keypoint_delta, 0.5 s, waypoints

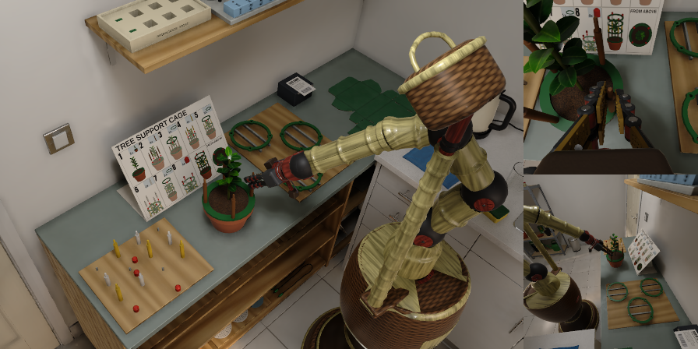R 47 1263 1097, -50 76 42, 65 0 76, 12. Camera 1463, 5 75 66, 100 -6 0

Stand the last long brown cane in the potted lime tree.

R500500500492500490509500510
